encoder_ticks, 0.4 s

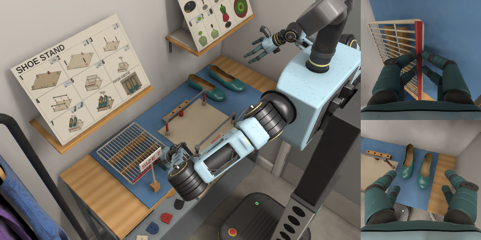R joints -22 38 20 134 -133 69 -90, 452 -319 282, 68 18 -71, 26 -97 0, 93, tips 19 -55 131, 19 54 131, -19 54 131, -19 -54 131. L joints 33 67 -83 103 3 -36 85, 460 321 58, 62 0 -78, -78 0 -62, 0, tips 19 7 128, 19 -9 131, -19 -9 130, -19 8 129. Torso joints 870. Base. Camera -184 835 1253, 46 -47 -75, -73 -68 -2
1801,2480,2279,3574,533,2829,1020,93,19,-55,131,19,54,131,-19,54,131,-19,-54,131,2428,2807,1105,3220,2077,1637,3019,0,19,7,128,19,-9,131,-19,-9,130,-19,8,129,870,0,0,2048

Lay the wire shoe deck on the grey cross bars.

1800,2479,2280,3574,534,2829,1019,93,19,-55,132,19,55,131,-19,55,131,-19,-55,131,2400,2862,1127,3344,2002,1576,3074,0,19,-11,118,19,23,109,-19,23,108,-19,-22,110,870,0,0,2048
